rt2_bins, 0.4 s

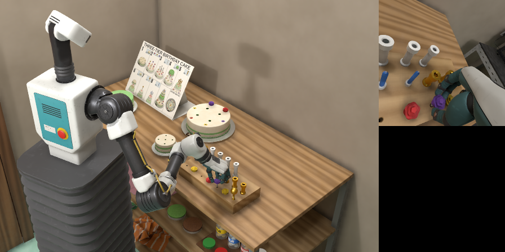R 318 -443 92, 0 0 -100, 50 -87 0, 21, tips 15 27 124, 24 63 125, 6 63 125, -10 40 62, -21 39 56. Base. Camera -1118 -1073 1443, 73 39 -57, 47 -88 0

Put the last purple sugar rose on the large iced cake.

0 163 130 177 128 127 149 237 128 128 128 128 128 128 128 128 128 128 129 126 128 129 126 128 128 128
